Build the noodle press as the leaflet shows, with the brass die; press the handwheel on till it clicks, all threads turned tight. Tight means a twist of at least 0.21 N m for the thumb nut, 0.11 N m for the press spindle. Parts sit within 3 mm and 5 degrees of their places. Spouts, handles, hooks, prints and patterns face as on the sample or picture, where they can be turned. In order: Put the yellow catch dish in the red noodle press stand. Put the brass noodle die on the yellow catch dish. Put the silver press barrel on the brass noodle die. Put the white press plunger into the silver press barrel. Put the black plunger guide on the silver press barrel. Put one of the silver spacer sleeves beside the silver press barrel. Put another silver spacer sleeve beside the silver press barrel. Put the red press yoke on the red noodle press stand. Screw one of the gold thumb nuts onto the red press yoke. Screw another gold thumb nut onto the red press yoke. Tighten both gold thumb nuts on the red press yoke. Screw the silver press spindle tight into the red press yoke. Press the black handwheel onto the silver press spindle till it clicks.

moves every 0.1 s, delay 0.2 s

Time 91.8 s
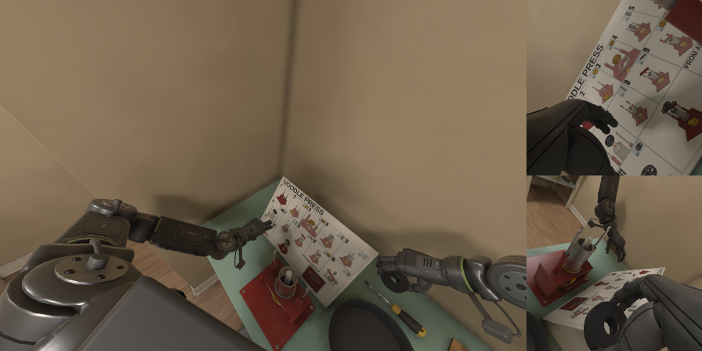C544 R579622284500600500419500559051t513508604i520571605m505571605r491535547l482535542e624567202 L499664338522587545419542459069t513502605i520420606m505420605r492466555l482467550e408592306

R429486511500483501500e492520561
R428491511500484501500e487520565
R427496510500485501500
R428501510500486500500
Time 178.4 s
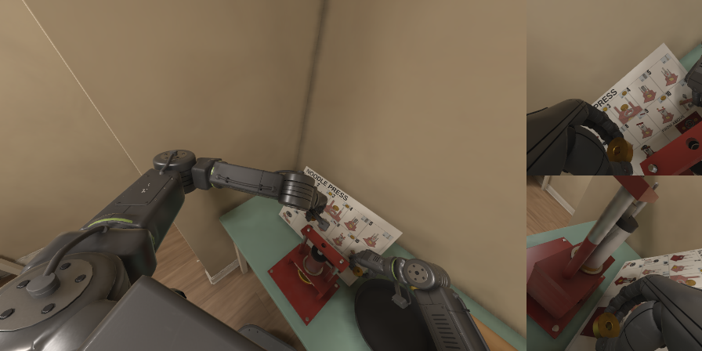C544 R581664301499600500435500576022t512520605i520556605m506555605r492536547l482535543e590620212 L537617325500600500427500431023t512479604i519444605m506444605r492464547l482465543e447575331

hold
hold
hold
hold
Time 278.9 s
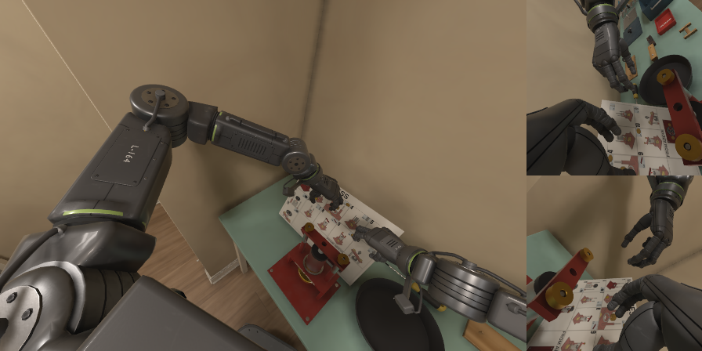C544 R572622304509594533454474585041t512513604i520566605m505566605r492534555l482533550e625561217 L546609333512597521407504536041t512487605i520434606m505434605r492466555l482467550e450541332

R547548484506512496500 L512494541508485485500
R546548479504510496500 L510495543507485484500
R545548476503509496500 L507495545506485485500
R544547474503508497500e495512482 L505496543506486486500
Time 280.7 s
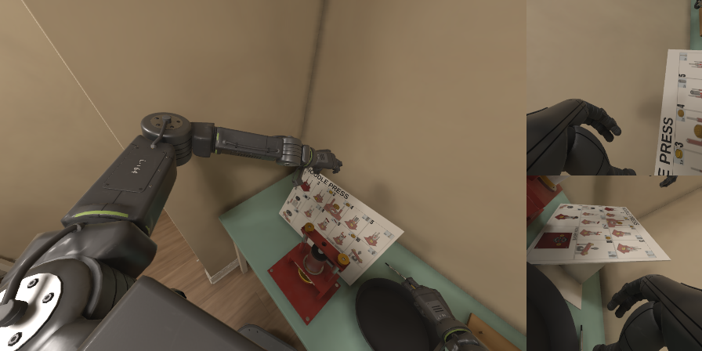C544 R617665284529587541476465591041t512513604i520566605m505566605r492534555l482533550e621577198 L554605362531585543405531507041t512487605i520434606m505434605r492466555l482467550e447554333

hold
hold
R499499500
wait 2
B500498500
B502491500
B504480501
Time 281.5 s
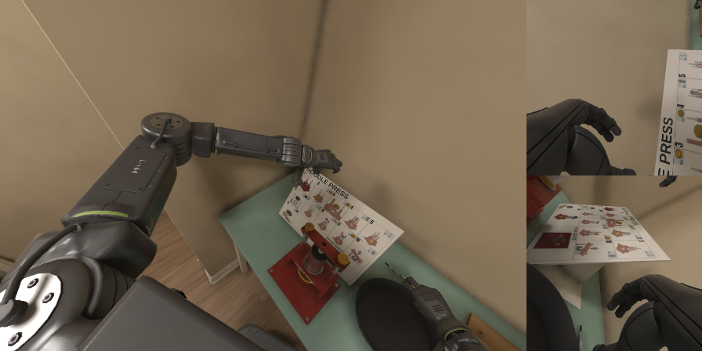C544 R617665284529587541476465591041t512513604i520566605m505566605r492534555l482533550e621577198 L554605362531585543405531507041t512487605i520434606m505434605r492466555l482467550e447554333

B507468501
B509458501
B511451501
B511447502
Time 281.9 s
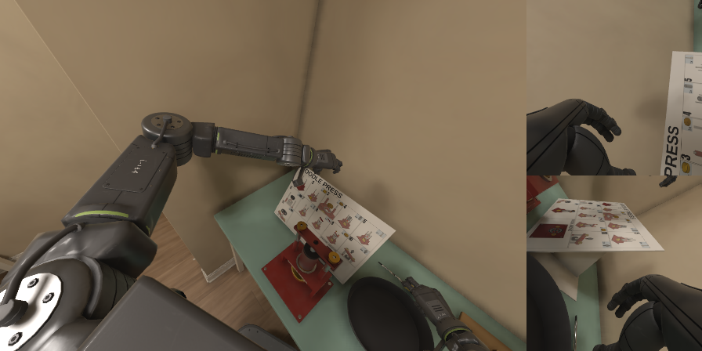C544 R618664284529587540476466591041t512513604i520566605m505566605r492534555l482533550e621577198 L555604362532585543405532507041t512487605i520434606m505434605r492466555l482467550e448554333

R499499499 B511447502
B510451501
B509457501
B507466501
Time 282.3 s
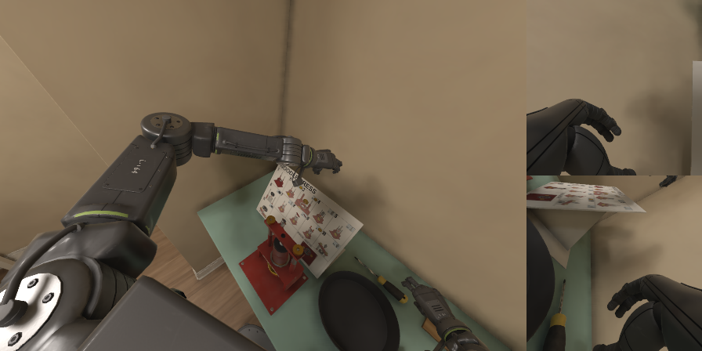C544 R616665284528587541476465591041t512513604i520566605m505566605r492534555l482533550e617577199 L554605362531585543405531507041t512487605i520434606m505434605r492466555l482467550e444554334

B505477501
B503490500
hold
hold
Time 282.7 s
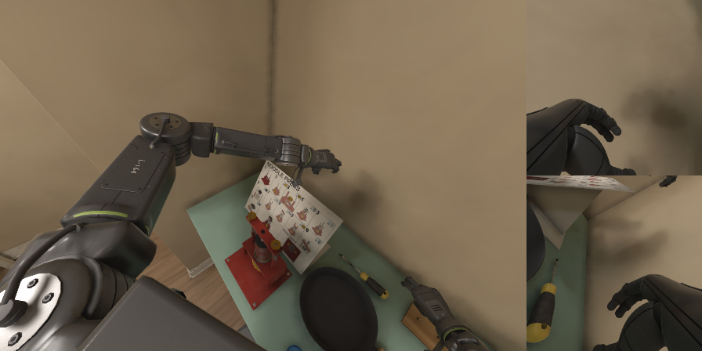C544 R615665285528587541476465591041t512513604i520566605m505566605r492534555l482533550e618577199 L553605363531585543405531507041t512487605i520434606m505434605r492466555l482467550e444554334

hold
hold
hold
hold
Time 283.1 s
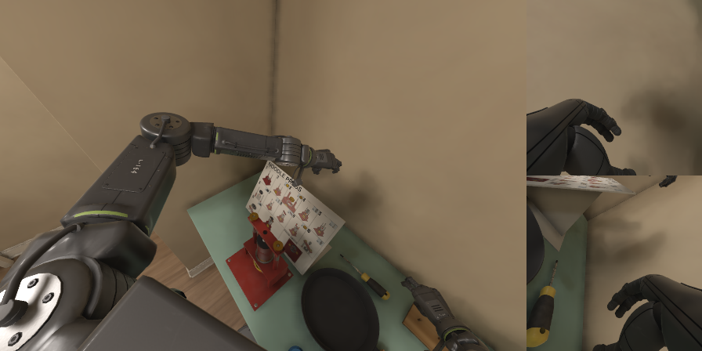C544 R617664284529587541476465591041t512513604i520566605m505566605r492534555l482533550e622577198 L554604362531585543405532507041t512487605i520434606m505434605r492466555l482467550e448554333

hold
hold
hold
hold
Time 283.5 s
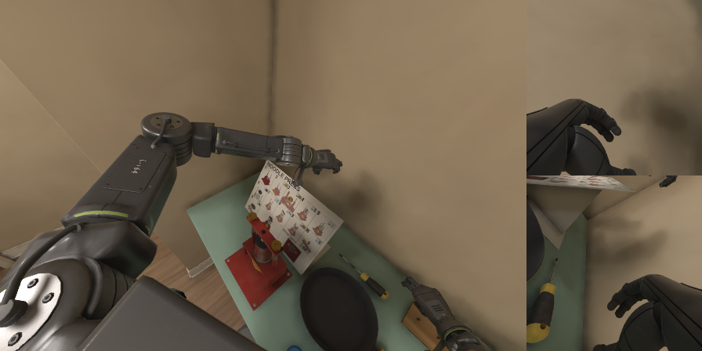C544 R616665284528587541476465591041t512513604i520566605m505566605r492534555l482533550e620577198 L554605362531585543405531507041t512487605i520434606m505434605r492466555l482467550e447554333

hold
R502498494499502500500t500501500i500499500m500499500e499495500
R505495487498504500500e500489496
R511491475495509501500
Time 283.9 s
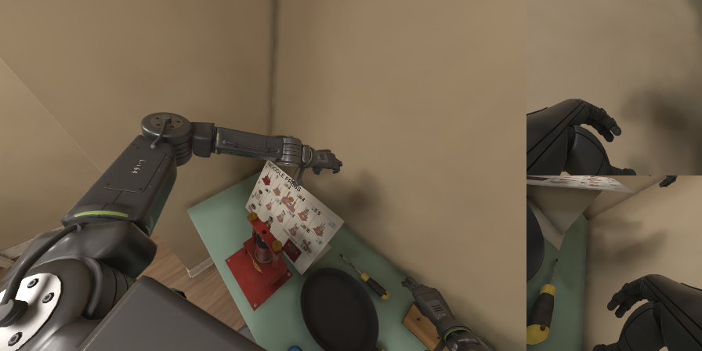C544 R617665284529587541476465591041t512513604i520566605m505566605r492534555l482533550e621577198 L554605362531585543405531507041t512487605i520434606m505434605r492466555l482467550e448554333

R518488465493514501500
R525487461491518502500
R530487461491521502500
R535489465491522503500
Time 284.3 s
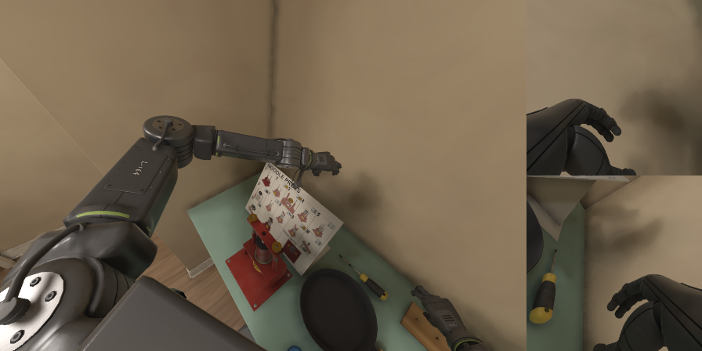C544 R621664276532589532487470595039t512514604i520565605m505565605r492534555l482533550e621574195 L554607362531585543405531507041t512487605i520434606m505434605r492466555l482467550e448556333

R539492469491522505500
R543494474492522507500
R547497477494522509500
R548500477495522511500
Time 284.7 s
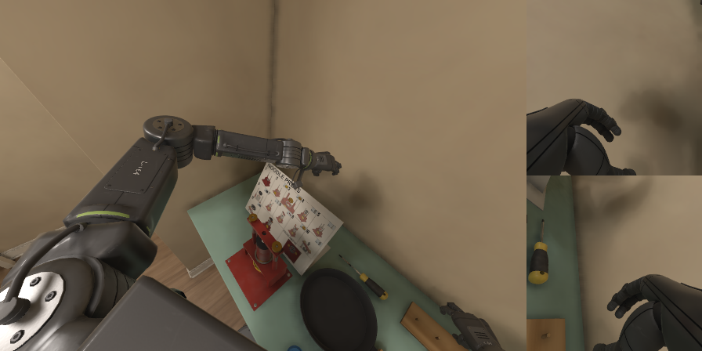C544 R633661265533593515511480597039t512514604i520565605m505565605r492534555l482533550e621566189 L554607362531585543405531507041t512487605i520434606m505434605r492466555l482467550e448556334

R547504475496520514500
R541508471498519516500
R534514468499517517500
R522524467500514517500
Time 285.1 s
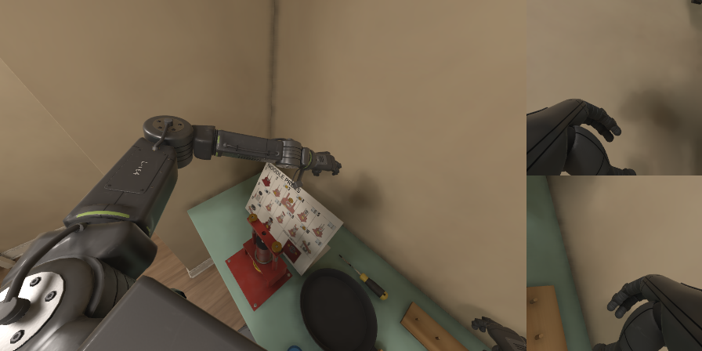C544 R648662256522597503536489593039t512514604i520565605m505565605r492534555l482533550e621563188 L554607362531585543405531507041t512487605i520434606m505434605r492466555l482467550e448556333

R511532469500511516500
R502533477499507511500
R499528485499504506500
R498518492
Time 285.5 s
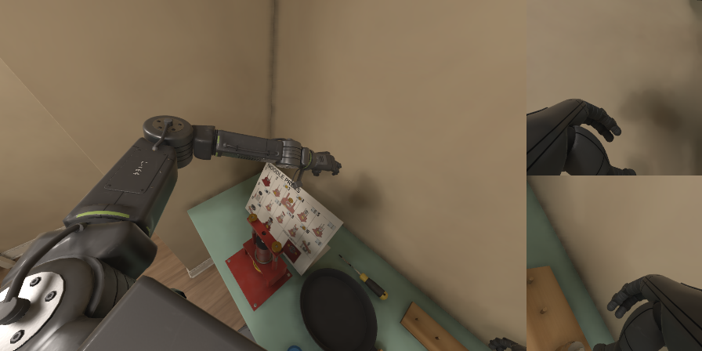C544 R655670247504600501551497586039t512514604i520565605m505565605r492534555l482533550e621565188 L554607362531585543405531507041t512487605i520434606m505434605r492466555l482467550e447556334

hold
R499503498500501500500
hold
hold
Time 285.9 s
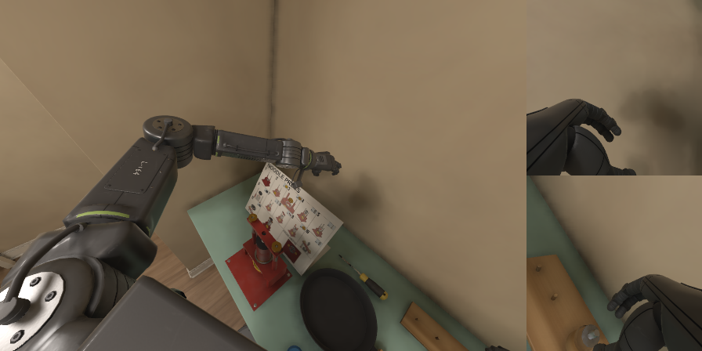C544 R655676244500600500553500585039t512514604i520565605m505565605r492534555l482533550e620571189 L554607362531585543405531507041t512487605i520434606m505434605r492466555l482467550e447556333

hold
hold
R499503499
R499507499
R499513499500499499500
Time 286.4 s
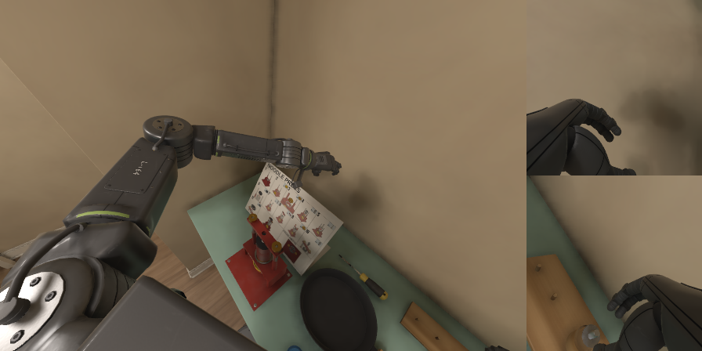C544 R655676244500600500554500584039t512514604i520565605m505565605r492534555l482533550e620571189 L554607362531585543405531507041t512487605i520434606m505434605r492466555l482467550e447556333

R499517499
R499519499
R499520499500500500500
R499518498
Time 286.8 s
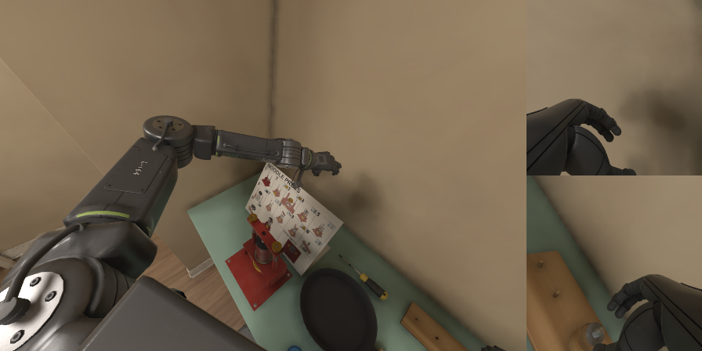C544 R655680245500600500553500585039t512514604i520565605m505565605r492534555l482533550e619575189 L554607362531585543405531507041t512487605i520434606m505434605r492466555l482467550e448556333

R499514498
R499509498
hold
hold
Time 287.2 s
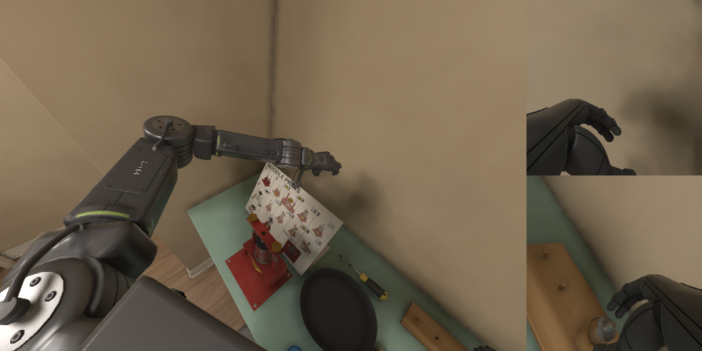C544 R655686245500600500553500585039t512514604i520565605m505565605r492534555l482533550e616583189 L554607362531585543405531507041t512487605i520434606m505434605r492466555l482467550e447556333

hold
hold
Rt500503500i500497500m500498500
Rt500505500i500495500m500496500
Rm500496500
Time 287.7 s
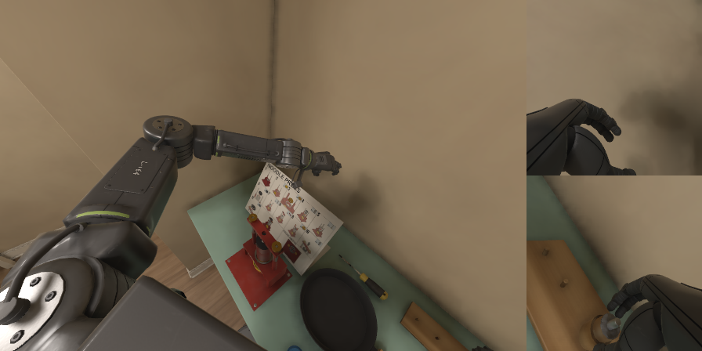C544 R655687244500600500553500585039t512514604i520565605m505565605r492534555l482533550e615584189 L554607362531585543405531507041t512487605i520434606m505434605r492466555l482467550e447556333

Rt500504500i500495500m500496500
Rt500504500i500495500m500496500
Rt500504500i500495500m500496500
Rt500504500i500495500m500496500
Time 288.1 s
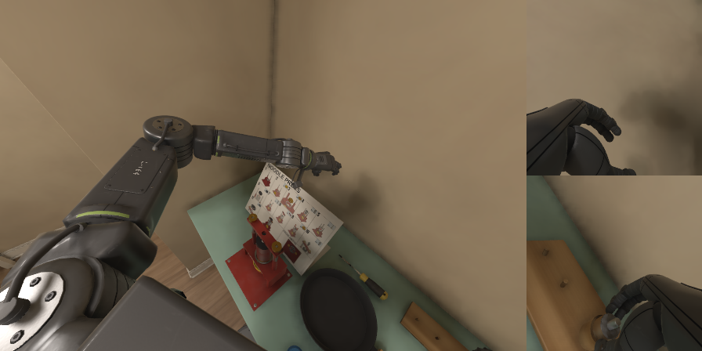C544 R655687244500600500553500585028t512519604i520559605m505560605r492534555l482533550e615584189 L554607362531585543405531507041t512487605i520434606m505434605r492466555l482467550e447556333

Rt500499500i500501500m500496500
Ri500501500m500496501
Rt500502499i500498499m501500500
Rt501509498i499495499m500498499
Rt501513498i499493499m500496498r500500497l501500498
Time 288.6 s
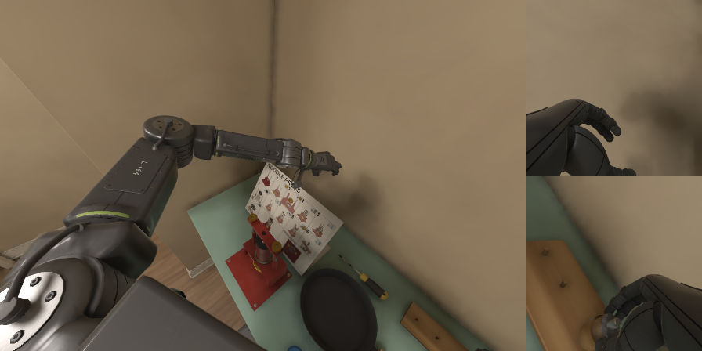C544 R655687244500600500553500585025t512519605i520558605m505555606r492534555l482533550e615584189 L554607362531585543405531507041t512487605i520434606m505434605r492466555l482467550e448556333

Rt501513498i499493499m500495498
Rt501513497i499492498m500494498
Rr500500498l501500498
Rr500500498
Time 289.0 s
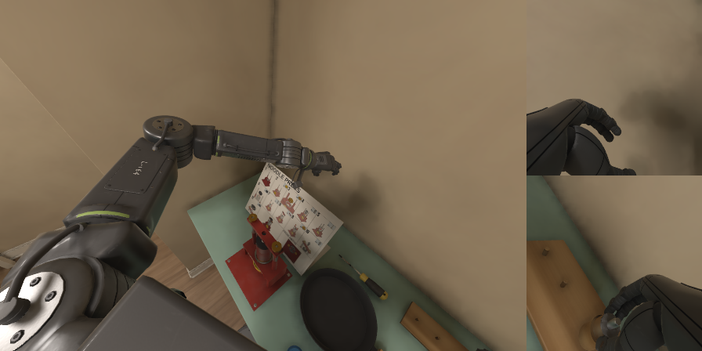C544 R655687244500600500553500585022t512521605i520556606m505555605r492534553l482533548e615584189 L554607362531585543405531507041t512487605i520434606m505434605r492466555l482467550e447556333

Rt501514497r500500498l500500498
Rt502514496i499492498r500500498l500500498
Rt502515496r500500498
R499496500r500500498l500501498 L496497500
R499490500i498491497m500494497r500501498 L491493502500500501500
R499481500t502516495 L481484505500499502500
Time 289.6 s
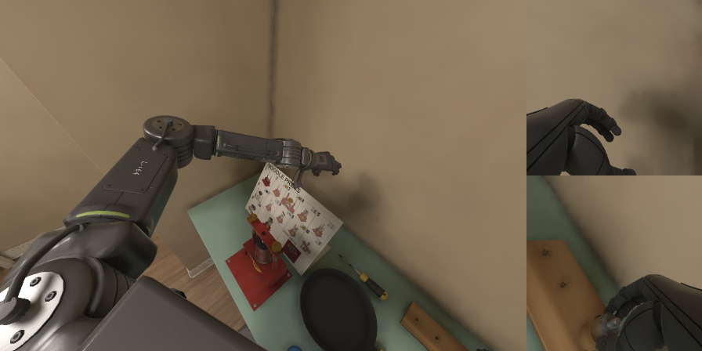C544 R655687244500600500553500585021t512522605i520556606m505555605r492534550l482533545e615584189 L554607362531585543405531507041t512487605i520434606m505434605r492466555l482467550e447556333

R499472499l500501499 L470474509500498504500
R494470503500498500500r500501499 L459465513501497505500
R486475510500496500500t502518495i499490497m499493498 L452459518502497506500
R474481521500493500500 L448456521504497505500
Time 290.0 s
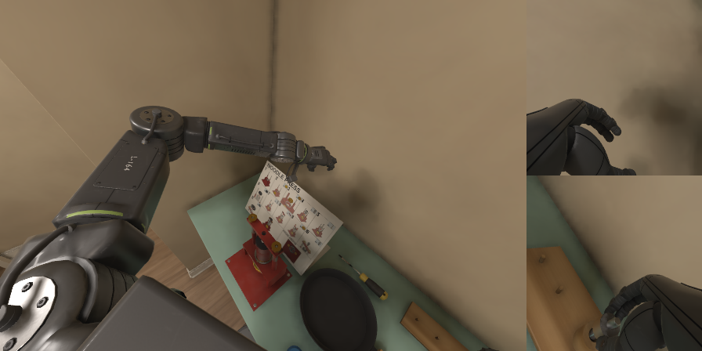C544 R655681245501600500553500585021t512522604i520556605m505555605r492535548l482534543e617578189 L548601365528586543404529506041t512487605i520434606m505434605r492466555l482467550e444550333

R464485532500492500500r499501499 L447455524506498502500
R456486540500491500500m500493497 L448456524508499499500e461475482
R450485544500490500500 L450457522509500497500
R448483545500490500500 L457462518508501496500
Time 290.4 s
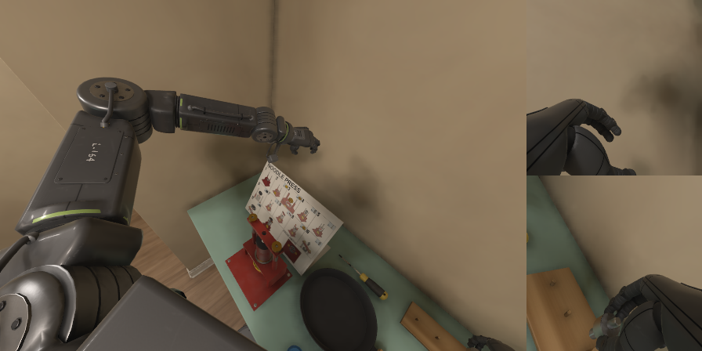C544 R647675253501600501546499589021t512522604i520556605m504555605r491536547l482535543e621571191 L532588372523584548403524505041t512487605i520434606m505434605r492466555l482467550e433537329

R447481545499490500500 L468470512506501497500
R447479545499489501500e505498522 L479480507
R447476544499488501500e505497524
R448472541500487500500e505494524
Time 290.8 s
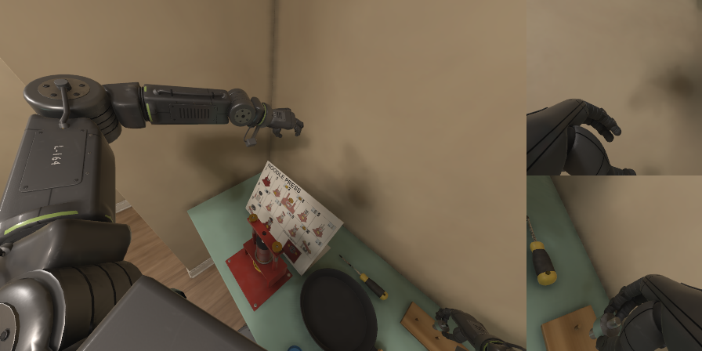C544 R631670267501600500537499593021t512522604i520556605m505554605r491536547l482535543e623569197 L520576378527579555404527508041t512487605i520434606m505434605r492466555l482467550e421534324

R448468539500485500500
R448463535500483500500 L499499499
R448458530500481500500
R450454524500479501500
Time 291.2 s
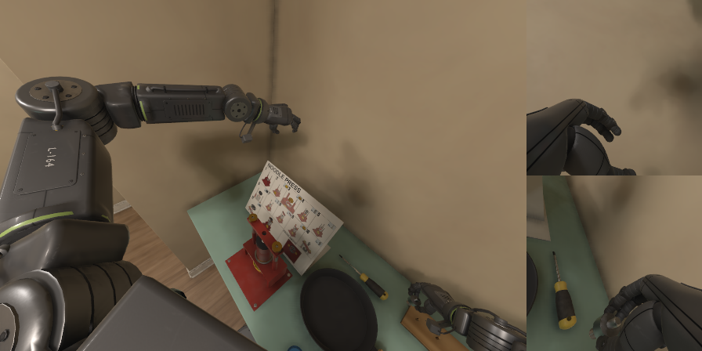C544 R614661281501600500522500597021t512522604i520556605m505554605r491536547l482535543e624567204 L518574379527579555404527508041t512487605i520434606m505434605r492466555l482467550e419534322

R452451517500477501500
R455451511500476501500
R457451507500476500500
R457454504500475500500
